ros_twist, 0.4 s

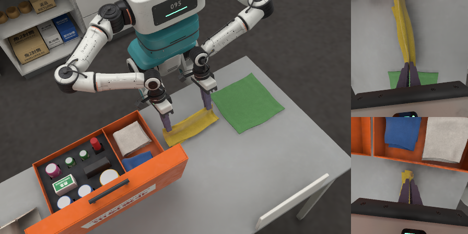R 428 -235 84, 25 0 -97, -97 0 -25, 5. L 429 -35 84, 25 0 -97, -97 0 -25, 5. Base. Camera 1114 -496 1253, -51 22 -83, 51 86 -8

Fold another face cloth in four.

right_twist: {linear: {x: -0.079, y: 0.001, z: -0.066}, angular: {x: -0.02, y: -0.20, z: 0.00}}
right_gripper: {position: 0.005}
left_twist: {linear: {x: -0.081, y: -0.001, z: -0.066}, angular: {x: 0.00, y: -0.20, z: 0.00}}
left_gripper: {position: 0.005}
cmd_vel: {linear: {x: 0.000, y: 0.000}, angular: {z: 0.000}}
